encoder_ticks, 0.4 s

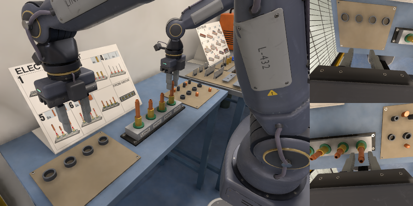R joints -29 41 -3 90 -18 60 37, 470 -24 122, 0 0 -100, 0 -100 0, 34. L joints 19 18 0 86 -20 71 -13, 448 412 184, 0 0 -100, 0 -100 0, 42. Torso joints 528. Base. Camera 73 574 448, 55 -67 -50, -77 -64 0
1713,2509,2008,3069,1842,2732,2471,34,2262,2257,2046,3021,1819,2852,1899,42,528,0,0,2048

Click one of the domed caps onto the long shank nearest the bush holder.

1701,2467,2014,3035,1851,2810,2460,34,2262,2256,2046,3022,1819,2852,1900,42,528,0,0,2048
